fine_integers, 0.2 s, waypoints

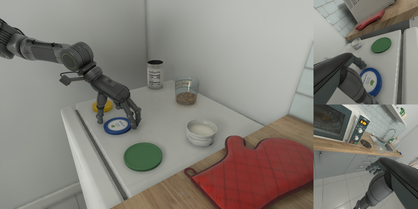R 687 -495 243, 0 0 -100, 100 0 0, 114, tips 18 -13 147, 25 124 148, 5 125 149, -15 125 145, -33 123 122. L 402 501 20, 2 0 -100, -100 0 -2, 111, tips 18 9 148, 28 -120 149, 8 -120 149, -12 -48 79, -26 -46 71. Camera 661 -26 391, -19 86 -47, 98 22 -1
68741,-49488,24261,-22189,-22204,21,11420,1774,-1264,14699,2510,12407,14843,469,12464,14914,-1494,12507,14473,-3344,12294,12240,40215,50111,2047,-22127,22141,-173,11066,1791,872,14783,2820,-11957,14929,766,-11990,14912,-1186,-4787,7876,-2552,-4631,7091

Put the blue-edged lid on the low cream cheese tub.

68737,-49458,24276,-22196,-22214,8,11420,1773,-1264,14699,2510,12406,14843,469,12464,14914,-1494,12507,14473,-3344,12294,12240,40284,50084,1162,-22134,22135,-181,11049,1809,908,14776,2821,-11994,14948,765,-11993,14908,-1191,-4803,7879,-2532,-4642,7031
